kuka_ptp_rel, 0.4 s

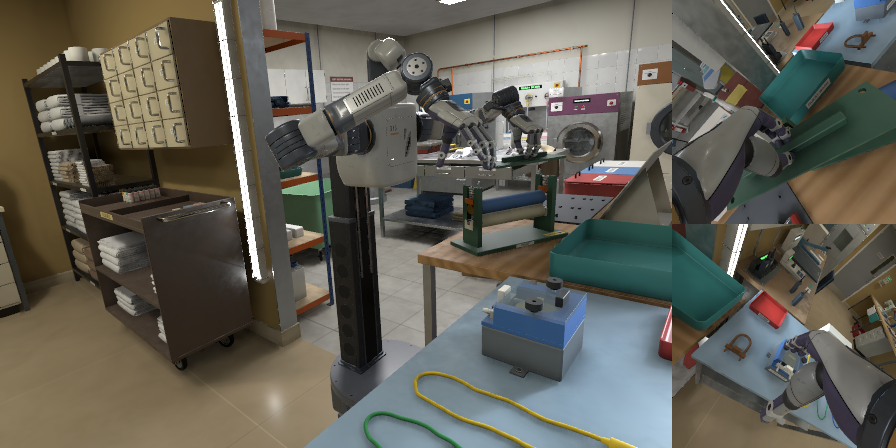R joints 89 72 -63 114 -104 86 -140, 518 -339 325, 0 0 -100, 100 0 0, 96, tips 15 -12 123, 21 106 124, 4 106 125, -13 107 122, -28 104 102. L joints 77 80 -60 130 83 -71 30, 448 272 267, 0 -3 -100, -93 37 -1, 9, tips 15 -35 124, 24 -59 126, 6 -59 125, -10 -42 56, -22 -42 51. Torso joints 732. Base. Camera 912 -1178 444, -66 70 -26, 74 67 -8

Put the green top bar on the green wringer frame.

R: PTP_REL {A1 0.08, A2 -0.04, A3 0.04, A4 0.01, A5 0.04, A6 0.11, A7 0.03}
L: PTP_REL {A1 3.89, A2 -16.74, A3 -3.74, A4 1.49, A5 -7.62, A6 -6.45, A7 13.03}
L: GRIP(0.0)
